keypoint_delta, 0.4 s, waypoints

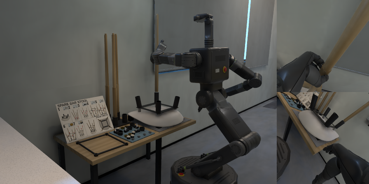R 613 638 2088, -16 99 5, -94 -17 29, 96, tips 15 -12 123, 21 106 124, 4 106 125, -13 107 122, -28 104 102. L 178 180 2357, 30 70 65, 93 -7 -36, 28, tips 15 -24 124, 21 -68 126, 4 -67 125, -12 -61 121, -28 -62 109. Base. Camera 1266, 0 21 98, 100 0 0

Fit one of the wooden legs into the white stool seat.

R500500499501500501501499501t500500500i500500500r500500500 L500509497486502506514500495t504458481i499527489m501514495r501505499l500500500 B500500500
